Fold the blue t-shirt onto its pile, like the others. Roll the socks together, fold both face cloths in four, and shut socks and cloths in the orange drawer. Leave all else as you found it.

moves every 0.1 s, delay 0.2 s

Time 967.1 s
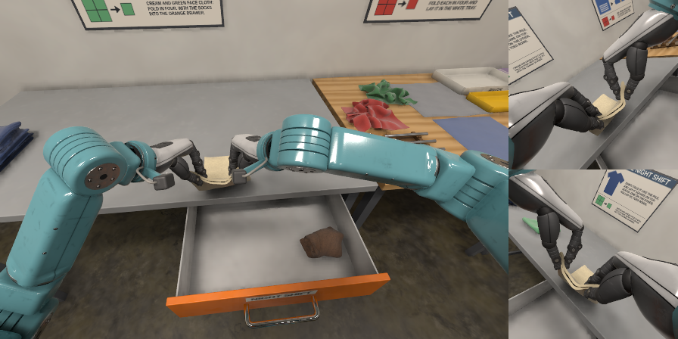C546 R490588333472596505463485592002t514541625i522554627m504562622e585562302 L470587330530595510483515403003t516460626i522446627m505439623e411594263 E494546

R498500523496500498500e492490506 L499499524495500501500
R498500523496500498500 L499499523496500501500
R499500522495500498500 L499500522496500501500
R499501521495500498500 L499502521495500501500
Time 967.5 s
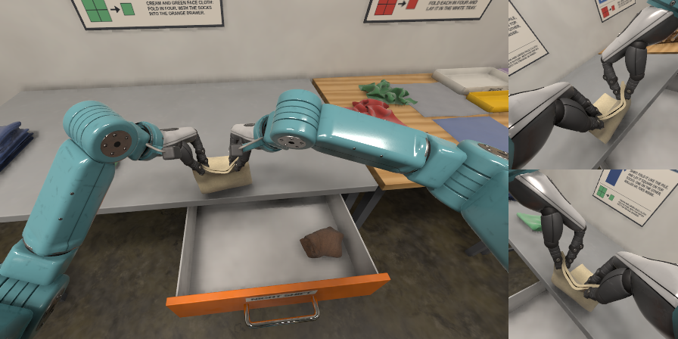C546 R490587341475597498463492593002t514541625i522554627m504562622e582559303 L470587339529596502483507402003t516460626i522446627m505439623e414589270 E494546

R500503520495500498500 L499503521495500501500
R499505519495500498500 L499505520495499502500
R499506519495500498500 L499506519494499501500
R499507518495500498500 L499507519494500501500
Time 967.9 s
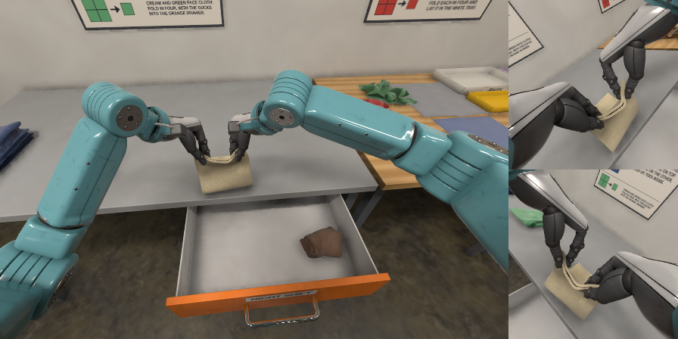C546 R490589351478597489463502593002t514541625i522554627m504562622e576556306 L469589349527596494483499401003t516460626i522446627m505439623e418583278 E494546

R499507518496500498500 L499507519495500501500
R499508517496500498500 L499508517496500501500
R499509516496500498500i495468483 L500509516496500501500e504486510
R500510515496500498500 L500509516495500501500e501483510
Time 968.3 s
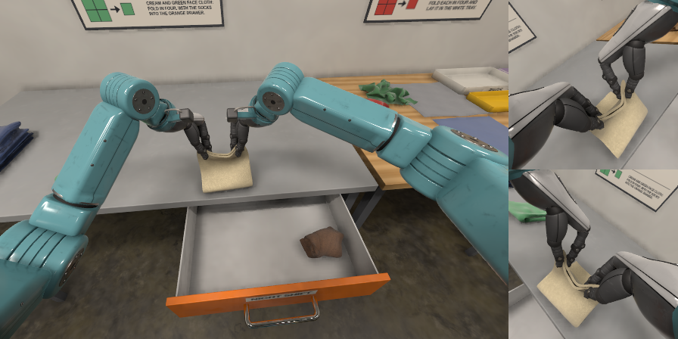C546 R489592358481597482463510592002t514541625i522554627m504562622e570555307 L469592356526596486483490402003t516461626i522447627m505439623e422578283 E494546

R500511515496500498500 L498510515495500501500
R499512514495500498500 L499512514496500501500
R499512513496500498500 L499512514496500501500
R499510510497501499500 L499510511497500501500
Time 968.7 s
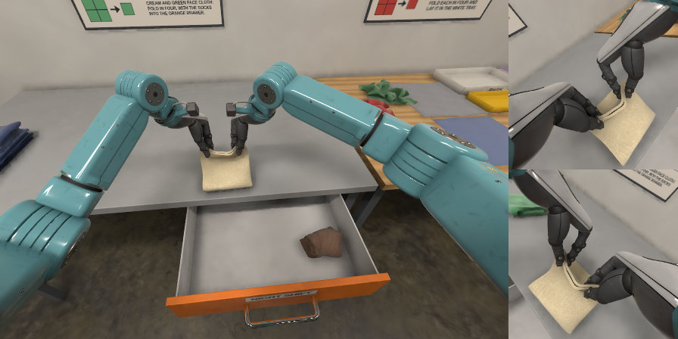C546 R489596363483596476463516591002t514541625i522553627m504562622e565554308 L468596362524595480483484403003t516461626i522447627m505439623e423573286 E494546

R500507507498501499500 L499507507498500501500
L500504503
R500501501
hold
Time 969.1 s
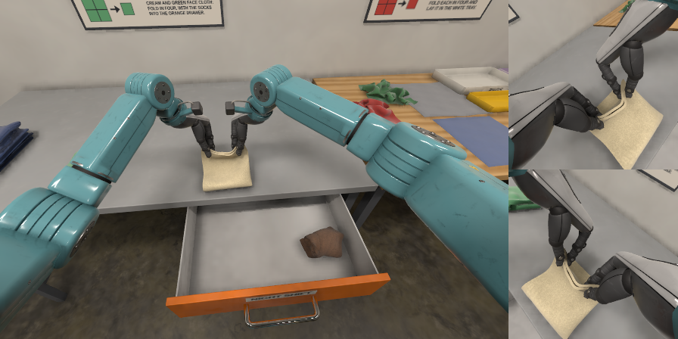C546 R489599367485595472464521591002t514541625i522553627m504562622e557554308 L468600366523594475483479404003t515461626i522447627m505439623e428569289 E494546

hold
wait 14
R500502503 L499502503
R500504506 L499504506499500500500
R499506508499500500500 L499506508
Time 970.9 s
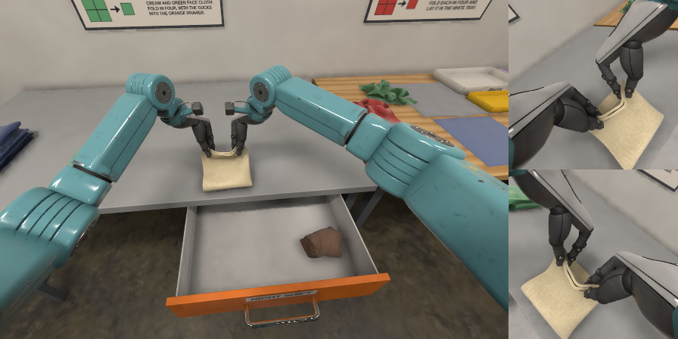C546 R489600367485595472464521591002t514541625i522553627m504562622e557554308 L468600366523594476483479404003t515461626i522447627m505439623e428569289 E494546

R500508510 L500508509
R500510510499499499500 L500510509499500500500
R500511508 L499511509
R500511507 L499511507
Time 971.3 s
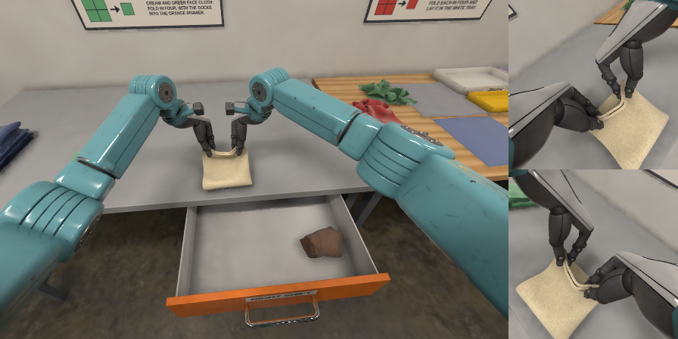C546 R488603371485595471464522591002t514541625i522553627m504562622e551554307 L468603369524594475483478404003t515461626i522447627m505439623e431566291 E494546

R500511506 L499511506
R500512505501501500500 L500512505501500501500
R501513504 L500512505
R501510504501500500500 L500510503501500500500
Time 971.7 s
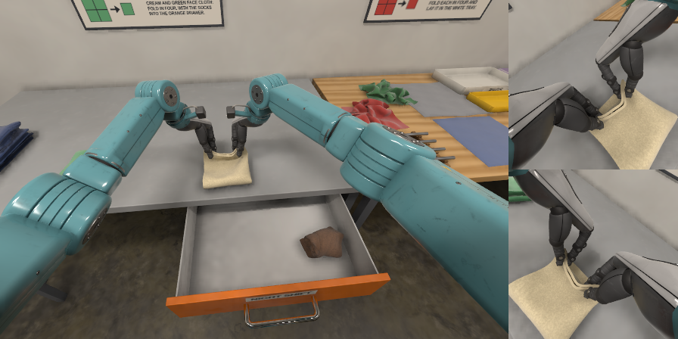C546 R488607374485594471463522590002t514541625i522553627m504562622e546554306 L468607372524594474483478404003t515461626i522447627m505439623e434564292 E494546

R500507503 L500507502
R500504501501500500500
hold
hold
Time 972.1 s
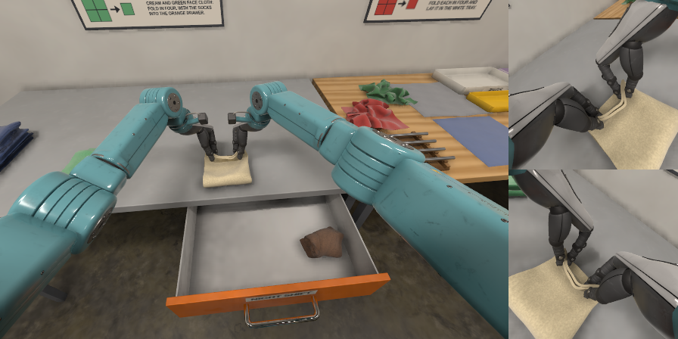C546 R488611375485595472464521591002t514541625i522553627m504562622e543554306 L468611373523594475483479404003t515461626i522447627m505439623e435564292 E494546

hold
R500501500502500500500 L499502500502500501500
R501502500504500501500e516503503 L499503499504500501500
R501504499506500501500e521506503 L499503498506500501500
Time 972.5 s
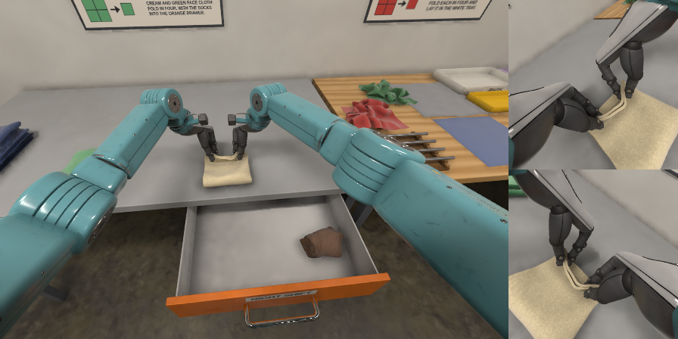C546 R488611375485595473464520591002t514541625i522553627m504562622e545555306 L468611374523594476483479404003t515461626i522447627m505439623e435565292 E494546

R501504498507499501500 L499504498507500501500
R502505498507499501500 L500505498508500502500
R503505498507500501500 L500505498508500502500
R502505498506500501500 L499504498507501501500
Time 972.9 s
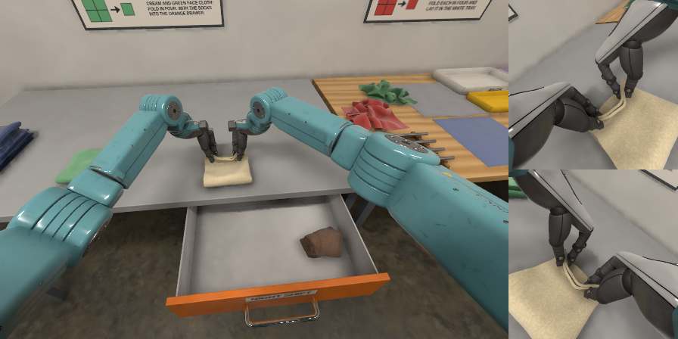C546 R488612375484597480463513592002t514541625i523553627m504562622e552558307 L468612373522596483484487402003t515461626i522447627m505439623e431571289 E494546

R502504499504500501500 L499503499505501501500
R502504500
hold
hold
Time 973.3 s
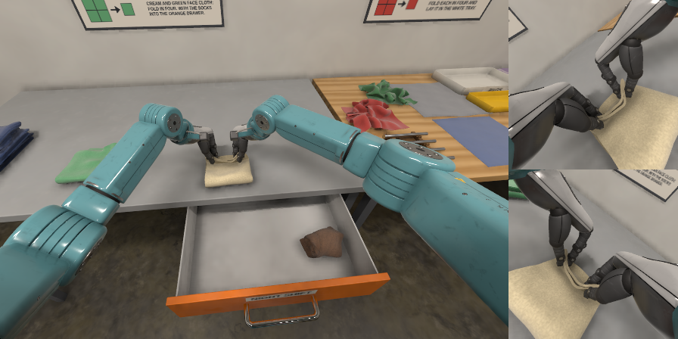C546 R488613374482598489463504593002t514541625i523553627m504562623e558560306 L468613373520598493483497402003t515460626i522447627m505439623e428576286 E494546

hold
R502502501502500500500t505535481i496473486m501497499 L499502500501500500500t504461481i496527487m500504498
R501502502503500501500t503511494i498494496m500506501 L499502501503500500500t502486493i499506496m499495500
R501503502503500501500t501481500i499519500m500516502 L499502502504500500500t500517499i499481500m499484502
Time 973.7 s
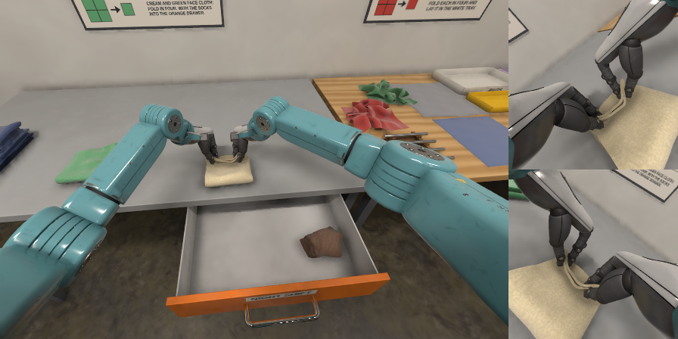C546 R488613374481598490463502593002t514541625i522554627m504562623e559561306 L468613373520598494483497402003t515460626i522446627m505439623e428577286 E494546

R501503503503500501500t501471500i499527498m500518502 L499502503503500499500t500529499i499476500m499481502
R500502503504500501500t501467500i499528498 L500501503503500499500t500532498i498476498m500485501
R499500502504500501500t500474499i499515499m500506501 L501501503504500499500t499526497i499484498m500493500
R499500502503500501500t499482498i500504500 L500501502504500500500t498518497i500494499
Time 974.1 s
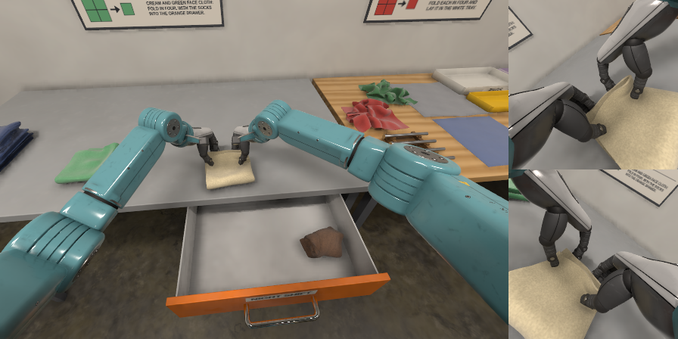C546 R488614375480598495463497593046t516518624i521579625m504580625e561562306 L468613374521598499483502401045t517482625i521424626m504420625e427578284 E494546

R499500503503500502500t498489498i500499500 L500500503504500500500
R499500503504500502500i500498500 L500500503504500499500t497505499
R499500502504500501500t497498500 L501500502504500499500t497501500
R499500502t497502501 L501500502t497498501
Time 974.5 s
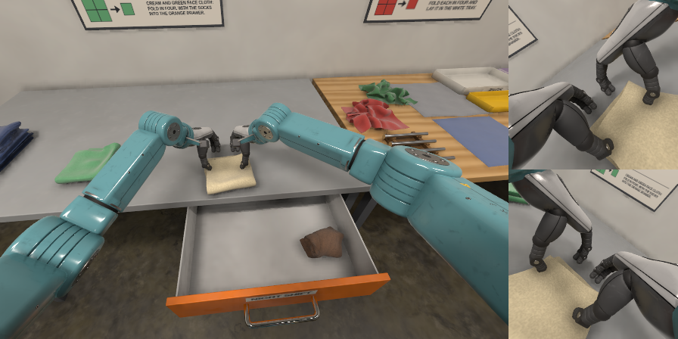C546 R488613377478597499463493593065t517503623i521583625m504582625e561563306 L468613375521598504483507402064t517497622i521418625m504418625e427579283 E494546

R499500503t497504501 L500501503t497495501
R499500504t497506501 L500501504t498494501
R499501504t497506500 L500500504t498493500
R499500504t497506500 L501500504t498493500
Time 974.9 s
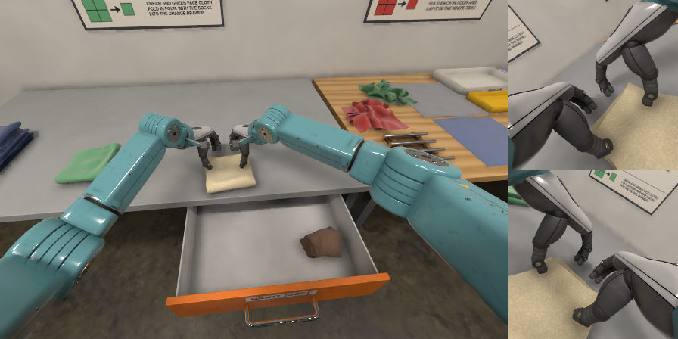C546 R487613378477597501463490592063t516505624i521582625m504582625e561563306 L468613376522597506483510402062t515494623i521418625m504418625e427580283 E494546

R499500504t498506500 L501500504t498493500
R498500504t499505500 L501500504t499494500
R498500503t500505500 L501501504t500495500
R499500503t500504501 L501501504
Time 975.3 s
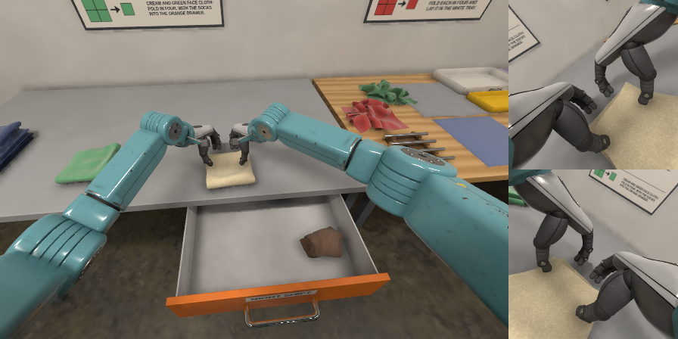C546 R487613379477597501463490592057t513510624i521582625m504582625e559562306 L468613378522597506483510402055t514487623i521418625m504418625e428579284 E494546

R499501503 L501500503t501498501
R499501503t500502501 L500500502
Rt501501500 L500500502
R499500501 Lt501500500
